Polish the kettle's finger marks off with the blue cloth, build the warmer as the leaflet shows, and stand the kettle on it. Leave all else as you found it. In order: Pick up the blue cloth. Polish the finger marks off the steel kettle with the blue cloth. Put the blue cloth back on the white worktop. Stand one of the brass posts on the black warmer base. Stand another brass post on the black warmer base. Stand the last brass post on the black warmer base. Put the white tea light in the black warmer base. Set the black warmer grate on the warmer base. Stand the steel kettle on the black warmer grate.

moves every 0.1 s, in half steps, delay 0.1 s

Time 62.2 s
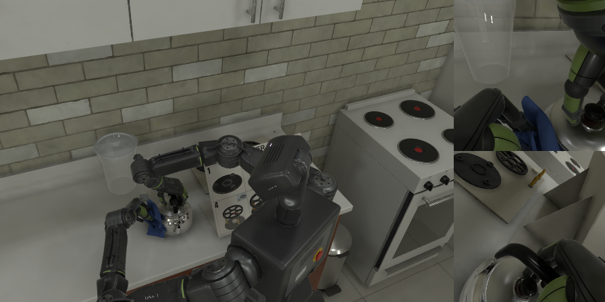C539 R461771511497600499588503547034t515523624i521571625m504572625r487572622l472574610e512712515 L443781507555578532549501413001t505464625i521453624m503443628r487452622l472452609e438752396

L538504444495480504500
L561504437497480503500
L544504470497480503500
L499506520495480504500
L490506530495480504500
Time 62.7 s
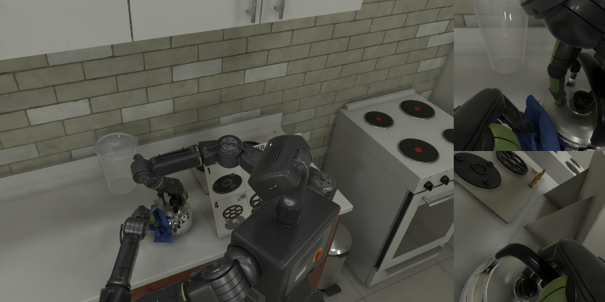C539 R461771511497600499588503547034t515523624i521572625m504572625r487572622l472574610e512712515 L449781497544581539566501425000t504464624i521454624m503443628r487451622l472452609e439753386

Ri500499500m499510505 L523504493495480504500
L558506467495478504500
L577506466494478502500
Ri500499500m499509505 L548502485494484502500
L485502510496492501500
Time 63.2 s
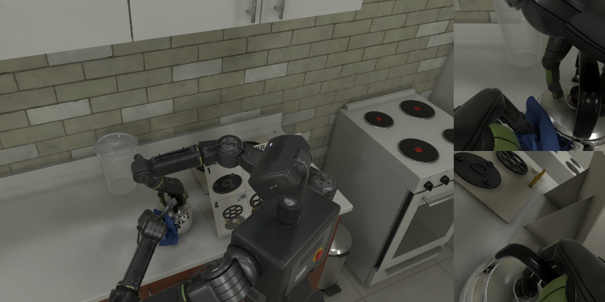C539 R461771511497600499588503547033t515523624i521571625m504571625r487572622l472574610e512712515 L458781492533584544579500439000t503463624i521454624m503443628r487451622l472452609e442758385

L472502517
Rm499511506 L519502505
L545502495
Ri500501500 L534504499
hold
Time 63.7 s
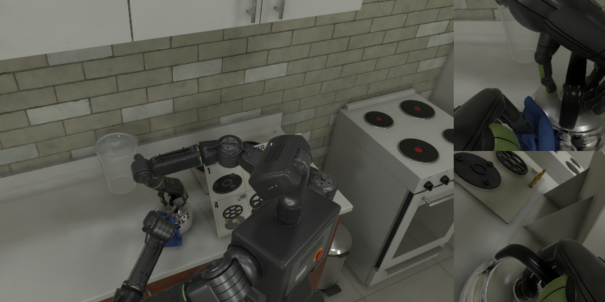C539 R461771511497600499588503547033t515523624i521570625m504571625r487572622l472574610e512712515 L460781492531584543581500441000t503463624i521455624m503443628r487450622l472452609e443759385

hold
hold
R499524496t500498500i500502500m499513505r500502500l500501500 L500500506
R502510499t500496500i500504500m499516505r500504500l500504500 L497496497497504503500
R503496501i500503500m499517504 L493490488494508507500
R505494502496502506500m499517504 L491486482493508509500t514469488i499512494m502515493
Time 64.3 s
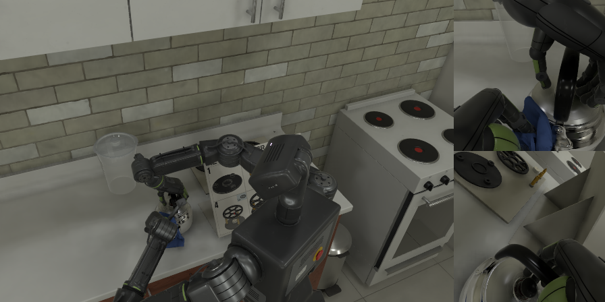C539 R461770511497600498588504547041t515520624i521574625m504578628r487575622l472577610e513712516 L459781491531586540579500439000t503463624i521454624m503443628r487450622l472452609e442758384

R507492502496506506500m499512501 L494484479495508509500t513477493i499508496m502512494
R507478502498504505500m500501499e504480505 L495484483495510509500t513481495i500506497m502511495
R504462500t500497500i500503500m501493497r500502500l500502500e501470497 L491486488493510509500
R504440500m501490497e501452491 L482488498491512510500
R505422502m501493497e504430483 L472490511490512513500
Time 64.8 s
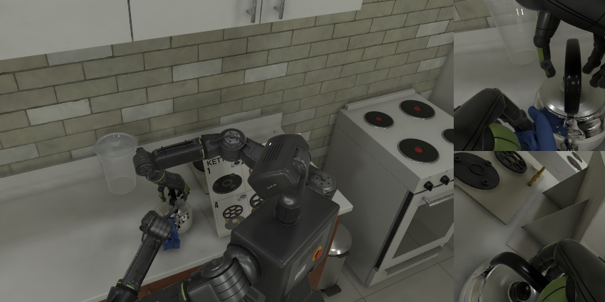C539 R462763511494600496589507545047t515517624i521577625m504581627r487577622l472579610e515705517 L455777487527591532573503432001t505464625i522453624m505442629r487451622l472452609e439752382

R503420514e507430480 L462494530488514513500
R504432531m500498499e507448484 L456496547487518516500t511478493i498508496m500512494
R503462563m500499500e508478499 L451496556487518516500t511475492i498510496m500513494
R505488595 L450496558487516516500t512472490i498511495m500514493
R513502604 L450498558487516516500t512469488i498513494
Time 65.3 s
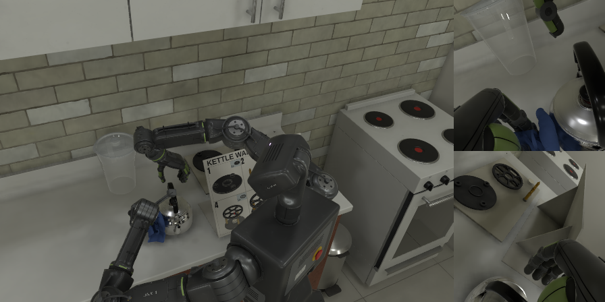C539 R461749525494600496589508545046t515516624i521577625m504577625r487577622l472579610e517694517 L442777498517597517561503421001t505464625i523454624m504443628r487451622l472452609e436747396

R522502601 L450496558490518517500t512467487i497514494m501515493
R537502593502500499500 L451498556490518517500t513465485
R552502583 L452498553488518518500i498515493e502472566
R567504577501500497500 L459504548488516518500e505474562
R576504573503498497500 L469512540491514514500
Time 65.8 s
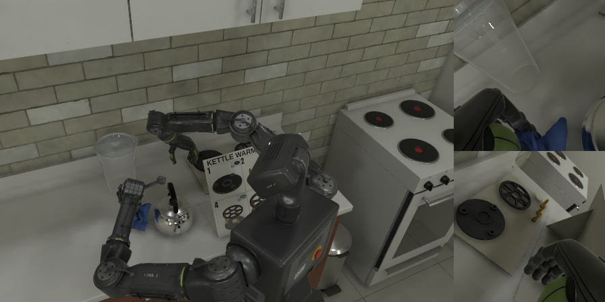C539 R472750550495600496589506545046t515516624i521577625m504577625r487577622l472579610e527694529 L428778513504600503546501411000t505464625i522454624m504443628r487451622l472452609e436741414

R582506571503498497500e561488551 L479530528495510509500i497514493
R582504571e561486545 L485542517
R580504567501500497500 L493554505
R574504563502500495500 L500554500t511473490i498510495m501513494
R548502539 L501536497t510481494i498507497m500511495
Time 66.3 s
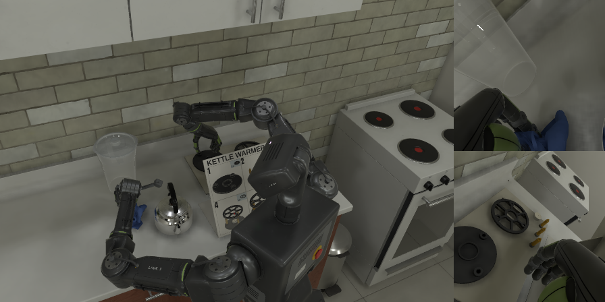C539 R493752570498600498589503546046t515516624i521577625m504577625r487577622l472579610e545691542 L424790518501600500542500409000t506464625i523454624m504443628r487452622l472452609e439745419

L501510497
R501498497 Li497506497
R500498496500500500500
Li499507497
hold
